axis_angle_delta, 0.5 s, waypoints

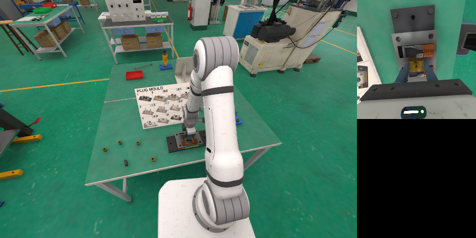R 465 39 880, 1 0 -100, -99 -13 -1, 40. Base. Camera 0 144 1601, 64 -5 -76, -8 -100 0

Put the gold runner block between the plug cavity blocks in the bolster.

position: 0.0 0.0 -2.0; rotation: -0.58 0.13 0.80 0.1; gripper: 0.0
base: 0.0 0.0 0.0
